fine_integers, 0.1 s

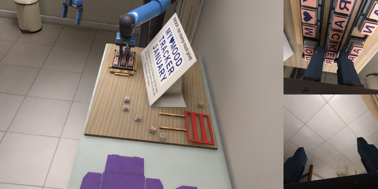R 418 -349 126, 25 -7 -97, 26 97 0, 94. L 484 6 63, -33 -10 -94, 28 -96 0, 28. Base. Camera 1617 379 839, -73 -16 -67, -31 94 12
41784,-34932,12623,3803,28594,-474,9400,48443,634,6331,30146,4237,-5391,2782,0,0,0

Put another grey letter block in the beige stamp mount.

41774,-34922,12632,3827,28583,-453,9400,48347,717,7399,30113,4366,-5388,2783,5,-7,-3
